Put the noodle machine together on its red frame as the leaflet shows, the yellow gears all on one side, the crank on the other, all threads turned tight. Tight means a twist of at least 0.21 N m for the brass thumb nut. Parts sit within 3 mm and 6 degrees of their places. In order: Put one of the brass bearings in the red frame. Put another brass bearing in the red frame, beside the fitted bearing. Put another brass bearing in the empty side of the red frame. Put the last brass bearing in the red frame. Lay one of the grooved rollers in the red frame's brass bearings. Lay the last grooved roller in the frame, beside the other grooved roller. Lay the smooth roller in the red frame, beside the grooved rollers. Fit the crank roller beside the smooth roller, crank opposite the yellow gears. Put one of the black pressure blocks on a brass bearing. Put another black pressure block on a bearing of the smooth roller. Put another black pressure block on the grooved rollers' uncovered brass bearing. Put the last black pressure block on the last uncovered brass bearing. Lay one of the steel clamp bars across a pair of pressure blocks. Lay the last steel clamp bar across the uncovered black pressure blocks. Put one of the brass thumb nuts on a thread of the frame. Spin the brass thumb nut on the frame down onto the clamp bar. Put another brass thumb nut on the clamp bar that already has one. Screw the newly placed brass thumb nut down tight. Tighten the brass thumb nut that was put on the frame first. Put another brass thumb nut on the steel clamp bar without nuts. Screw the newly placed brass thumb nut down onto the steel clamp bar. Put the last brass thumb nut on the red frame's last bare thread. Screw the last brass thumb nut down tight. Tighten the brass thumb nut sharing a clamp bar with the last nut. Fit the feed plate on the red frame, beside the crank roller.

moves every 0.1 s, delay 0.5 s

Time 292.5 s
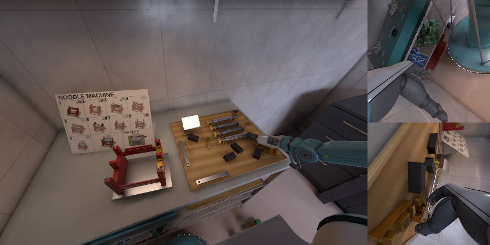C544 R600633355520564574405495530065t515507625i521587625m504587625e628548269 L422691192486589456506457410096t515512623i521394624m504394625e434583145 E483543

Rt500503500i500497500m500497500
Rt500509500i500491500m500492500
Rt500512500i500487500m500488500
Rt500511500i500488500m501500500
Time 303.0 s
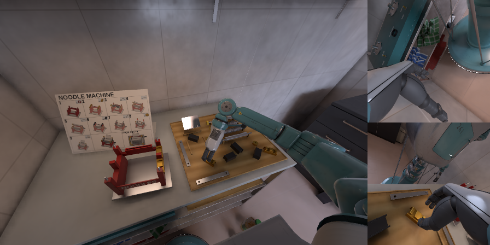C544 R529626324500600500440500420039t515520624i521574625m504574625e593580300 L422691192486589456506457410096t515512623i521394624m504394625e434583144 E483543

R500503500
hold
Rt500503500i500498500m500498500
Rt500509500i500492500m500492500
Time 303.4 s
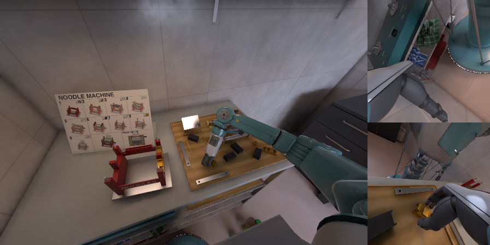C544 R530634323500600500440500420039t515520624i521574625m504574625e593583298 L422691192486589456506457410096t515512623i521394624m504394625e434583144 E483543

Rt500512500i500489500m500489500
Rt500503499i500499500m501500500
Rt501508498i500497499m500500499
Rt501517495i500492497m500497498
Rt502521493i500487496m500494498
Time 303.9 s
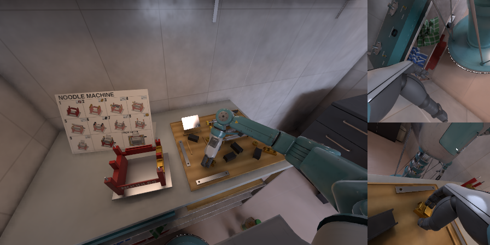C544 R530637323500600500440500420038t515520624i521573625m504574625e592584298 L422691192486589456506457410096t515512623i521394624m504394625e434583144 E483543

hold
Rt502520493i499486496m501492498
hold
hold
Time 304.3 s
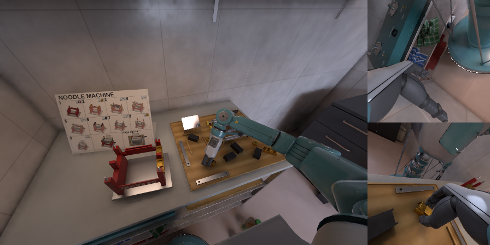C544 R530637323500600500440500420026t515527624i521567625m504568625e592584298 L422691192486589456506457410096t515512623i521394624m504394625e434583144 E483543

R500498500
R500494500
R498487500
R495481499
R487474499500503501500
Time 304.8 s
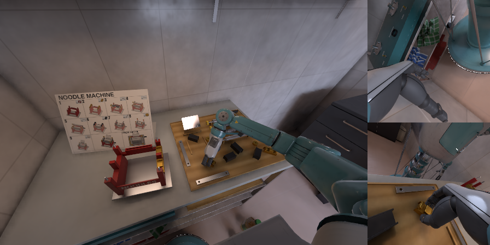C544 R530637323500600500440500420022t515530624i521566625m505567625e592584298 L422691192486589456506457410096t515512623i521394624m504394625e434583144 E483543

R479469498500505501500
R468468496501507501500
R460470495501508501500e480502510
R456471495501509501500
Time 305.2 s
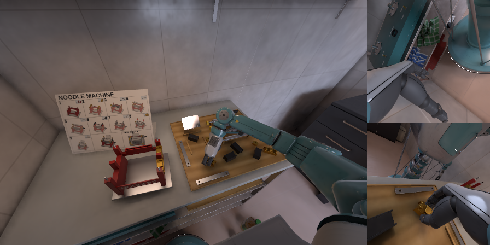C544 R529634323500600500440500420022t515530624i521566625m505567625e592583298 L422691192486589456506457410096t515512623i521394624m504394625e434583144 E483543

R455471495501510502500
R454471495501510502500
R454472494501509502500
R454472495501510501500
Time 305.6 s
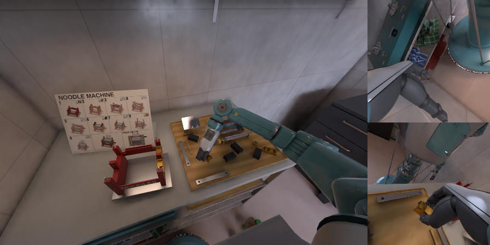C544 R521622322499600501435500424022t515530624i521566625m505567625e590581301 L422691192486589456506457410096t515512623i521394624m504394625e434583144 E483543

R455472495501510501500
R454474495502510502500
R452478494502510502500
R451483494502510501500
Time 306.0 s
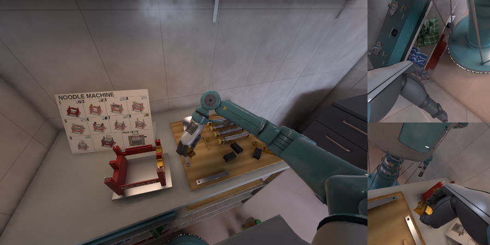C544 R501610320498600503425500434022t515530624i521566625m505567625e578581307 L422691192486589456506456410096t515512623i521394624m504394625e434583144 E483543

R449488494502511501500
R448493493502511502500
R447497493502511502500
R447499494502511501500
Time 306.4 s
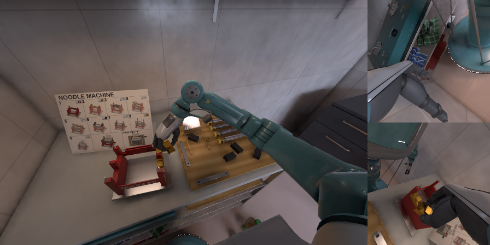C544 R482599318497600505416500446022t515530624i521566625m505567625e563578312 L422691192486589456506456410096t515512623i521394624m504394625e434583144 E483543

R448500494502511501500
R455504495502510501500
R463508496502508501500e475490493
R475512497502505501500e487490498
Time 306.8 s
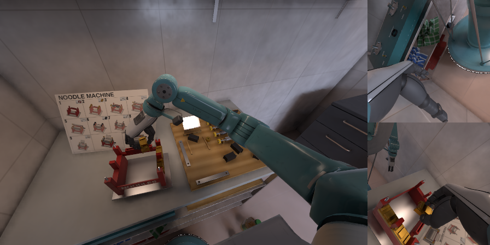C544 R460593316497600508409500460022t515530624i521566625m505567625e546574314 L422691192486589456506456410096t515512623i521394624m504394625e434583144 E483543

R486514499501503501500e496493501
R495512500e501496502
R499508501e503497502
hold
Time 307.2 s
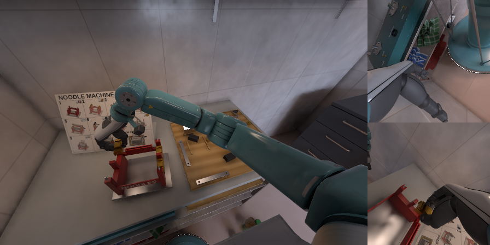C544 R438594313498599510403501475022t516530624i521566625m505567625e528570310 L422691192486589456506456410096t515512623i521394624m504394625e434583145 E483543

hold
hold
R502500500502501502500
R503501500503501503500
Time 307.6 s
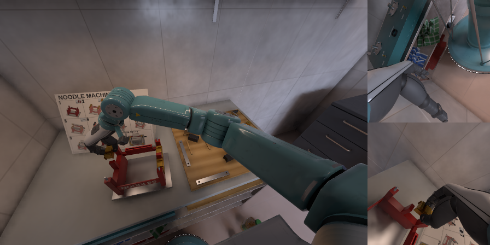C544 R431599312498599512402500480022t516530624i521566625m505567625e524566310 L422690192486589456506457410096t515512623i521394624m504394625e434583144 E483544

R502504500
R501506500
R500505501
R500503500
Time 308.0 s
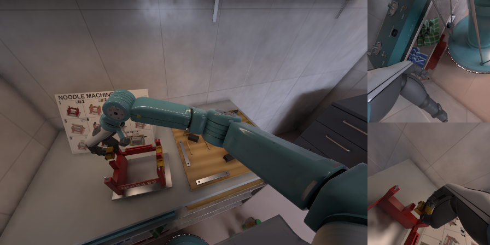C544 R431600312498599512402500480022t516530624i521566625m505567625e525566310 L422691192486589456506457410096t515512623i521394624m504394625e434583144 E483543

R500501498
R500500497
R500501499498500499500
R500502501496500499500t502519494i500486496m500492497
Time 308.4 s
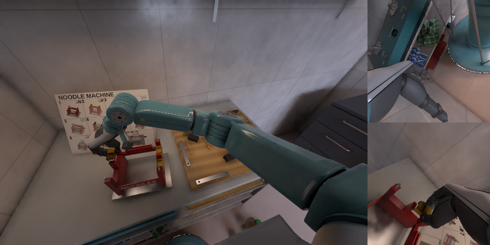C544 R431602312495599514402498481022t516530624i521566625m505567625e527568310 L422691192486589456506457410096t515512623i521394624m504394625e434583144 E483543

R500503502493500499500e498496501
R500505502491500498500e498492502
R500511502493500499500e499493502
R500517501e501497502
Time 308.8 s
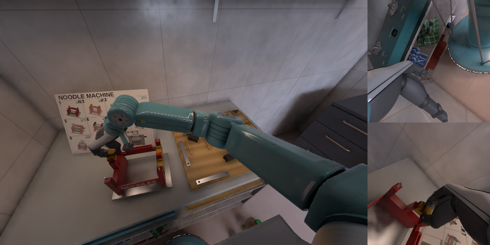C544 R431603312495599514402498480022t516530624i521566625m505567625e527569310 L422691192486589456506457410096t515512623i521394624m504394625e434583144 E483543

R500519501
R500518500
R500514500
R500510500
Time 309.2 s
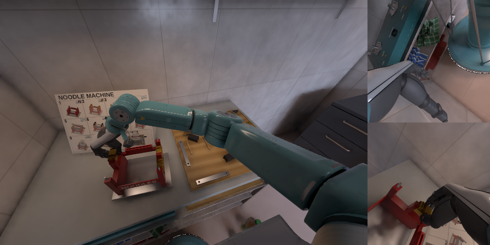C544 R431604312497600507402498481022t515530624i521566625m504567625e526567310 L422691192486589456506457410096t515512623i521394624m504394625e434583144 E483543

hold
hold
R500501500
hold
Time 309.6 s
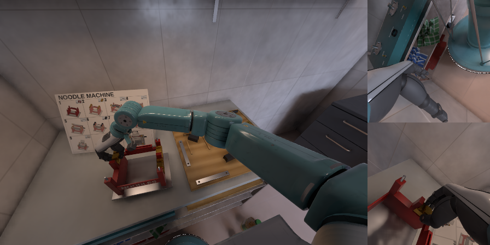C544 R431611313497600502402498481022t516530624i521566625m504567625e526568310 L422691192486589456506457410096t515512623i521394624m504394625e434583144 E483544

hold
R500502500t501510497i500493498m500496498
Rt500499500i500499500m500499500
Ri500501500m500501500
Rt500499500i500502500m500502500
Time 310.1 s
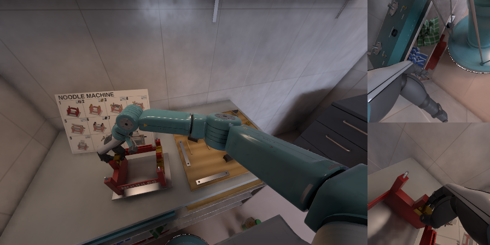C544 R431615313497600502402498481023t516529624i522566625m504567625e526569310 L422691192486589456506457410096t515512623i521394624m504394625e434583144 E483543

Rt500499500i500502500m500503500
Rt500498500i500503500m500503500
Rt500493500i500505500m500505500
Rt500494500m500503500
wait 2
R500498500
